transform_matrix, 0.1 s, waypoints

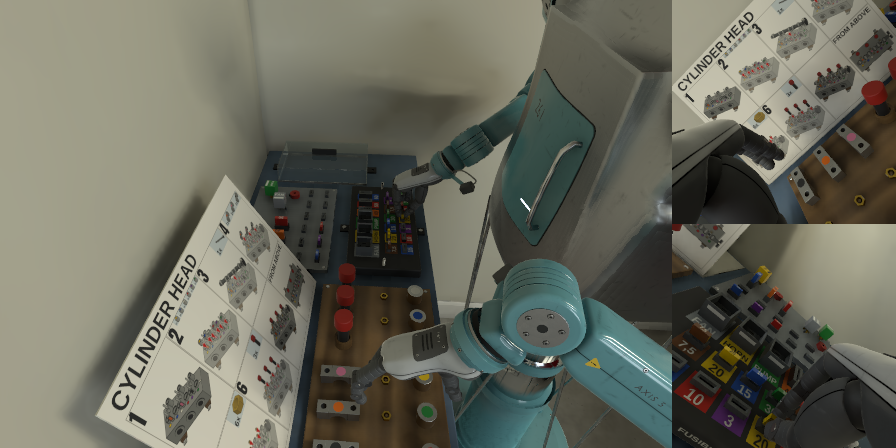R 278 -238 33, 11 -1 -99, 99 -10 11, 0, tips 15 41 123, 16 53 126, 6 45 63. L 305 275 147, -3 0 -100, -100 0 3, 96, tips 15 12 123, 21 -106 124, 4 -106 125. Base. Camera 374 547 647, 6 -76 -64, -100 -8 0
right matrix: 0.099 0.989 0.108 0.278 0.995 -0.099 -0.006 -0.238 0.005 0.108 -0.994 0.033; gripper: 0.000; thumb: 0.015 0.041 0.123; index: 0.016 0.053 0.126; middle: 0.006 0.045 0.063
left matrix: 0.000 -1.000 -0.028 0.305 -1.000 0.000 0.000 0.275 0.000 0.028 -1.000 0.147; gripper: 0.096; thumb: 0.015 0.012 0.123; index: 0.021 -0.106 0.124; middle: 0.004 -0.106 0.125
base: 0.000 0.000 0.000

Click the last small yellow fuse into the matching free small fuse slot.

right matrix: 0.105 0.990 0.094 0.274 0.994 -0.105 -0.011 -0.240 -0.001 0.095 -0.996 0.019; thumb: 0.021 0.075 0.104; index: 0.025 0.015 0.101; middle: 0.006 0.045 0.062
left matrix: 0.000 -1.000 -0.021 0.306 -1.000 0.000 -0.003 0.274 0.003 0.021 -1.000 0.147
base: 0.000 -0.001 0.000
